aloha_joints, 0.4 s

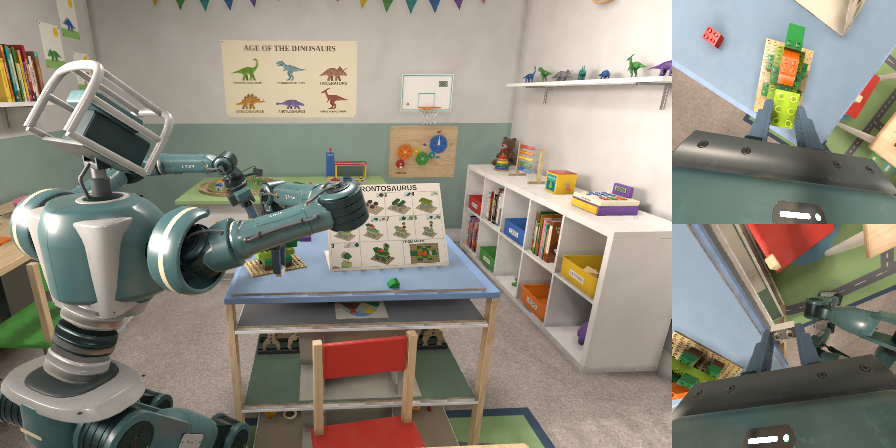R joints 133 64 -123 132 -73 84 -41, 327 -249 131, 1 -1 -100, -97 -22 0, 30. L joints 108 14 -94 85 -84 72 -149, 520 -46 188, 29 -25 -92, -66 -75 0, 30. Torso joints 259. Base. Camera -554 -783 584, 88 37 -31, 38 -92 0
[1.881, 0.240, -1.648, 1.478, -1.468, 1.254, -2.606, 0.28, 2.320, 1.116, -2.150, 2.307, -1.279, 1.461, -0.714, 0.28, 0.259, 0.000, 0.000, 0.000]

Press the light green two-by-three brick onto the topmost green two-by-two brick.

[1.865, 0.243, -1.657, 1.487, -1.482, 1.238, -2.607, 0.00, 2.320, 1.116, -2.150, 2.307, -1.279, 1.461, -0.714, 0.00, 0.259, 0.000, 0.000, 0.000]
